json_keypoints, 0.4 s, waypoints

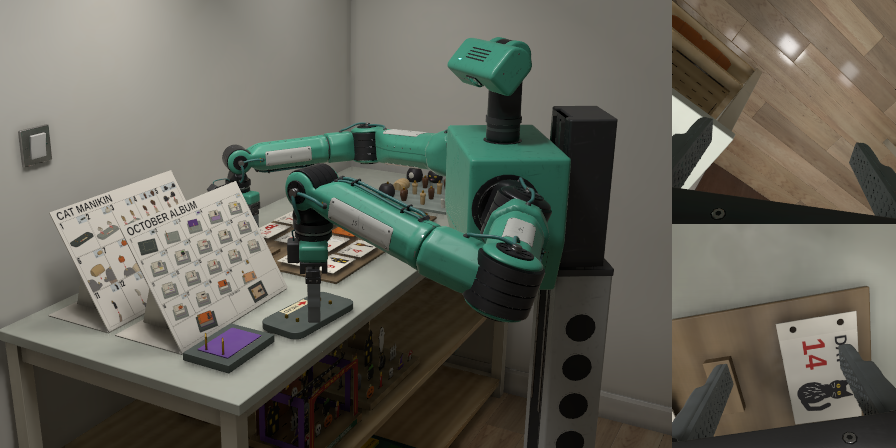R 663 -480 72, 0 1 -100, 85 -52 0, 85. L 458 406 252, 0 0 -100, 0 100 0, 110. Base. Camera 453 1839 876, -2 -95 -32, -100 2 0
{"right": {"points": [663.2, -481.5, 192.3, 618.3, -453.0, 72.5, 708.2, -507.8, 72.1]}, "left": {"points": [457.8, 405.9, 371.5, 457.6, 470.8, 251.5, 457.6, 340.8, 251.6]}, "base": [0.0, 0.0, 0.000]}

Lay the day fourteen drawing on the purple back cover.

{"right": {"points": [692.6, -492.6, 192.5, 648.7, -464.4, 72.3, 738.5, -519.2, 72.7]}, "left": {"points": [457.6, 405.9, 371.9, 457.4, 470.8, 251.9, 457.4, 340.8, 252.0]}, "base": [0.1, 0.0, 0.000]}
